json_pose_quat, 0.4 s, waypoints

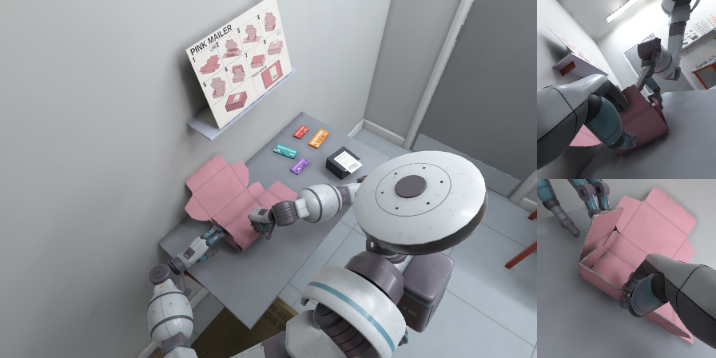R 518 -6 901, -2 2 -100, 100 1 -2, 0, tips 22 47 152, 30 65 154, 7 65 153. L 600 164 945, -4 -77 -63, 3 63 -77, 60, tips 21 -18 153, 29 -99 154, 6 -98 155. Base. Camera -2 449 2212, 41 -42 -81, -76 -65 -5
{"right": {"position": [0.518, -0.006, 0.901], "rotation": [0.015, -0.703, -0.711, 0.001], "gripper": 0.000, "thumb": [0.022, 0.047, 0.152], "index": [0.030, 0.065, 0.154], "middle": [0.007, 0.065, 0.153]}, "left": {"position": [0.600, 0.164, 0.945], "rotation": [0.011, -0.021, -0.904, 0.428], "gripper": 0.060, "thumb": [0.021, -0.018, 0.153], "index": [0.029, -0.099, 0.154], "middle": [0.006, -0.098, 0.155]}, "base": [0.000, 0.000, 0.000]}

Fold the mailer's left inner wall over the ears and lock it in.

{"right": {"position": [0.516, -0.007, 0.902], "rotation": [0.015, -0.702, -0.712, 0.002], "thumb": [0.023, 0.077, 0.139], "index": [0.029, 0.047, 0.146], "middle": [0.007, 0.061, 0.152]}, "left": {"position": [0.598, 0.165, 0.947], "rotation": [0.008, -0.016, -0.903, 0.428], "gripper": 0.061, "index": [0.031, -0.099, 0.154], "middle": [0.006, -0.099, 0.155]}, "base": [0.014, 0.000, -0.001]}
